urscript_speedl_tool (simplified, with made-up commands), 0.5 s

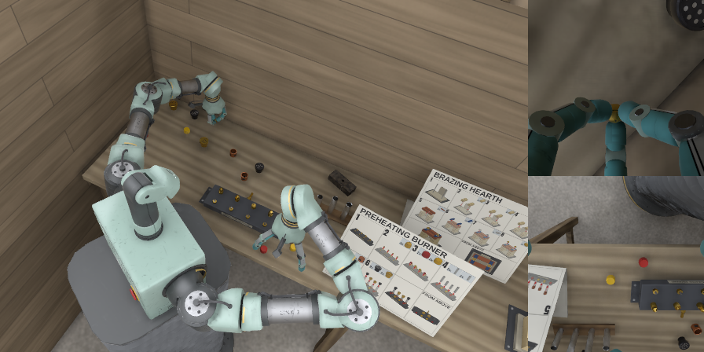R 167 1074 529, 0 100 0, -58 0 82, 142, tips 0 -82 147, 71 41 147, -71 41 147. L -78 1338 1248, 7 99 14, -65 -6 76, 7, tips 0 11 146, 11 -6 146, -10 -6 146. Base. Camera 2232, 8 81 58, 99 -10 0

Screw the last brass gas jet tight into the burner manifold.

right: speedl(in_tool([0.000, 0.000, 0.000, 0.00, 0.00, 0.00]), a=5)
right: rq_move(0)
right: set_thumb([0.000, 0.000, 0.000])
right: set_index([0.000, 0.000, 0.000])
right: set_middle([0.000, 0.000, 0.000])
left: speedl(in_tool([0.059, -0.208, -0.069, 0.00, -0.01, 0.04]), a=5)
left: rq_move(255)
left: set_thumb([0.000, 0.000, 0.000])
left: set_index([0.000, 0.000, 0.000])
left: set_middle([0.000, 0.000, 0.000])
set_base([0.000, 0.000, 0.000])
